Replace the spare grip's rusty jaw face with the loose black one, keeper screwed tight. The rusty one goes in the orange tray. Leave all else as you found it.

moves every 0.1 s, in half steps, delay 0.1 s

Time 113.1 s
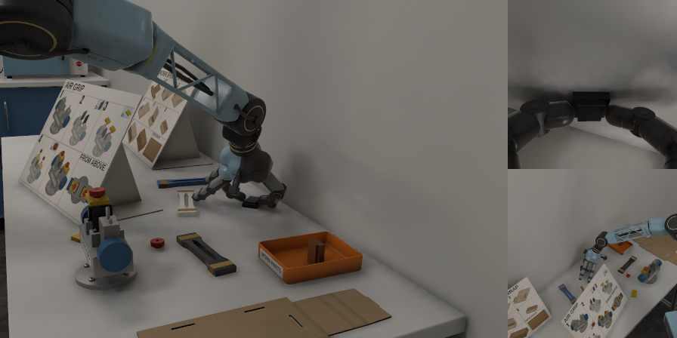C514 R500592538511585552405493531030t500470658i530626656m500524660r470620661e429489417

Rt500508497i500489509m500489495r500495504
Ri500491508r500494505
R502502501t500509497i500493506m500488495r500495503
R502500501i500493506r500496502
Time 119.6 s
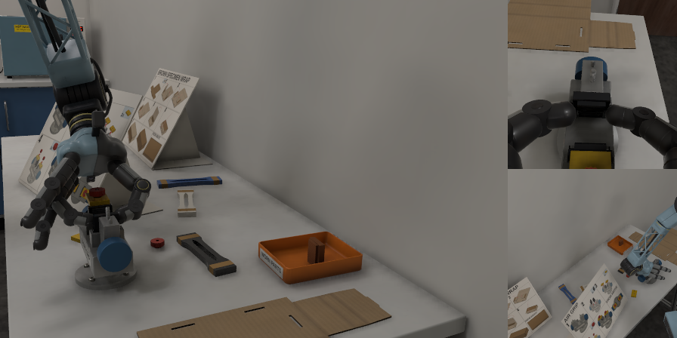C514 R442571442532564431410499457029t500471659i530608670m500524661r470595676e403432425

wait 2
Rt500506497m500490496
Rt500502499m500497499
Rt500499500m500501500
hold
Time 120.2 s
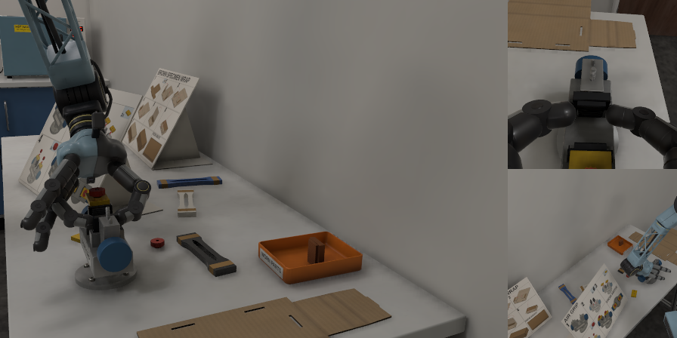C514 R442571442532564431410499457029t500471658i530608670m500524661r470595676e403432425

Rt500498500m500501500
Rt500497500i500505496m500504500r500510495
Rt500494500i500509493m500507500r500519489
Ri500510493m500507499r500520488
Ri500511491r500518488
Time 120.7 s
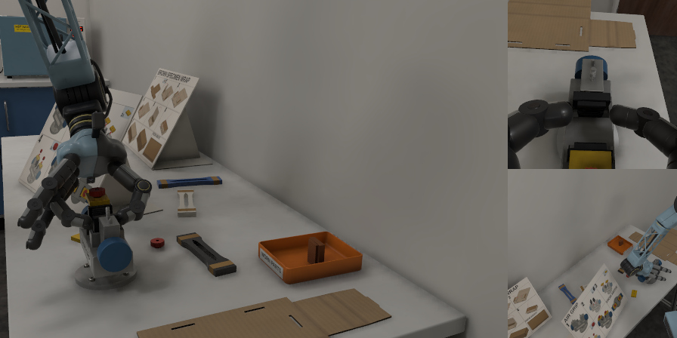C514 R442571442532564431410499457040t500466658i530616665m500530661r470611667e403432425

Rt500499500i500508493r500511492
Ri500506495r500507494
hold
Rr500503497
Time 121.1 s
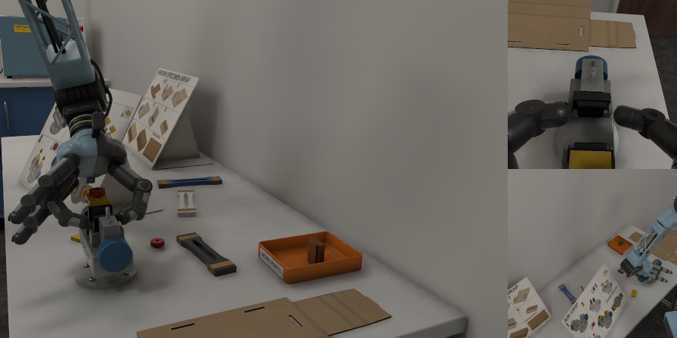C514 R442571442532564431410499457043t500465658i530625657m500532660r470623658e403432425

hold
R500496500
R500480500
R500462500
R498448499e468464487
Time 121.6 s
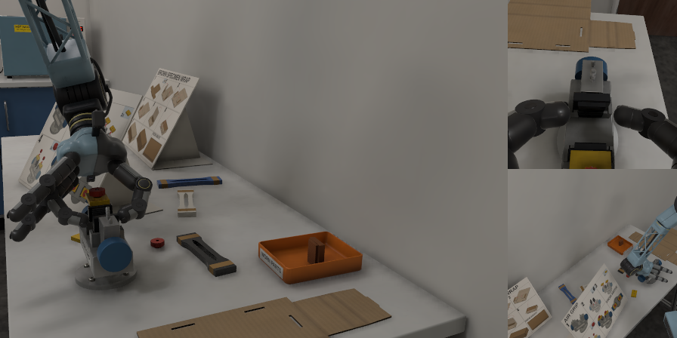C514 R442568442532564431410499457043t500465658i530625657m500532660r470625657e401429425

R498444499e465462485
R500454500502500501500
R496466507503498502500
R485480526510494506500
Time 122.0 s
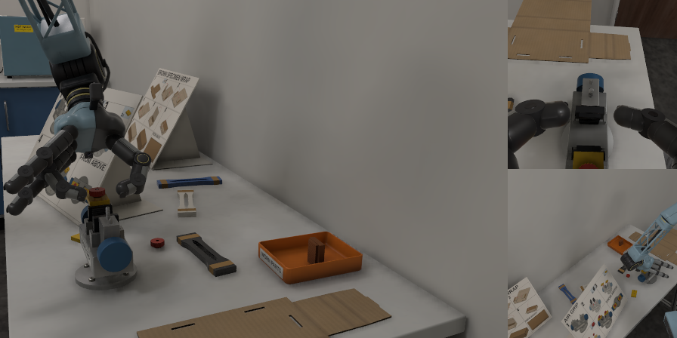C514 R441558442532565431410499457043t500465658i530625657m500532660r470625657e394421422

R471488550517488510500
R458494578525482517500e471474482
R450498596531478522500e474478474
R445508602537476528500e484488468
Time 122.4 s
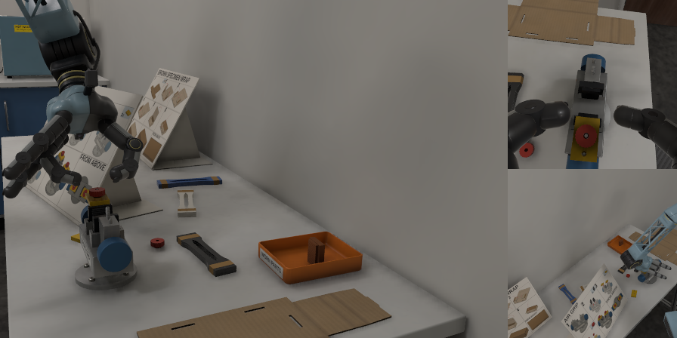C514 R434556456532577445415498447043t500465658i530625657m500532660r470625657e388416419

R446520600539474533500e501504457
R455548587538472538500e531536442
R468576569539470541500e553560438
R482590545536472539500e563576437
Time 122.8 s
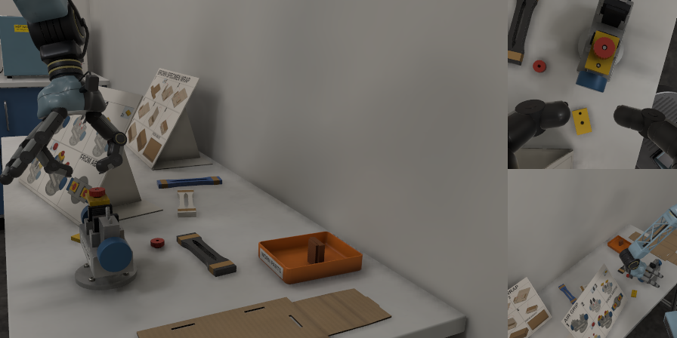C514 R423564476519594472428494431043t500465658i530625657m500532660r470625657e393422410

R490592522529476535500e567590434
R495584509521482528500e561592440
R499566502516488521500
R500540500509492512500
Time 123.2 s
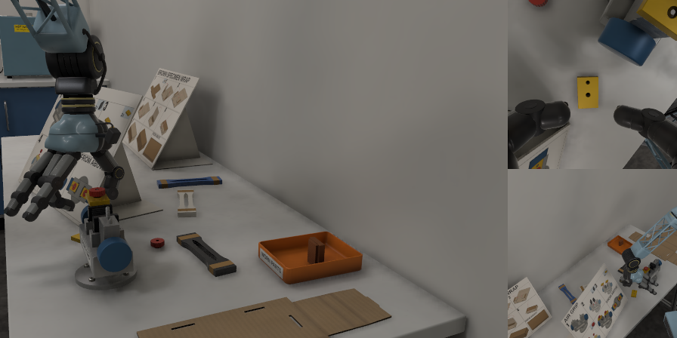C514 R421582481499600491442492419043t500465658i530625657m500532660r470625657e406440399

hold
R500504500
hold
hold
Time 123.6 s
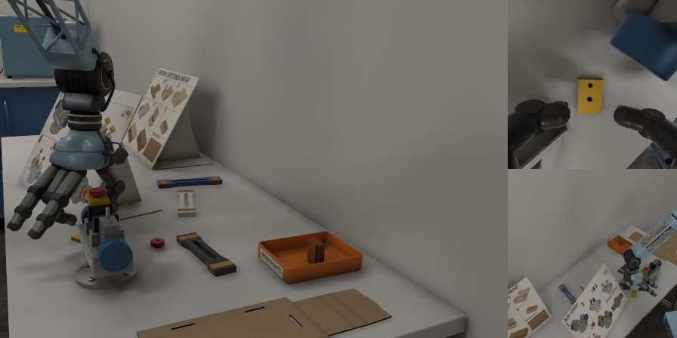C514 R421585481496600494444493417043t500465658i530625657m500532660r470625657e407442398

hold
R499514502502500501500
R496528502
R497536501
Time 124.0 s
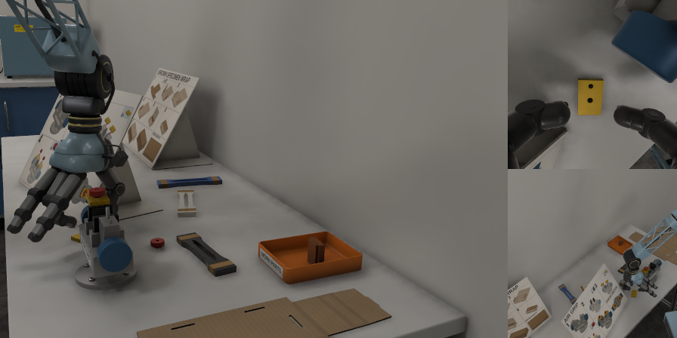C514 R420588482496600494444493417043t500465658i530625657m500532660r470625657e408444398

R497534501
R500526500
R500518500
hold
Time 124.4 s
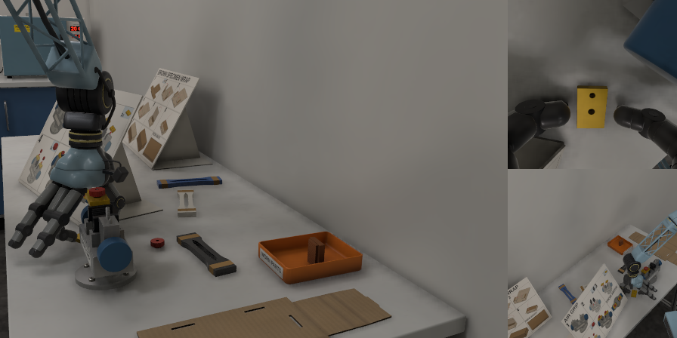C514 R420594482495600495444493417043t500465658i530625657m500532660r470625657e411448400

hold
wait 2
Rt500503499m500498500
Rt500507499m500495500
Rt500506500
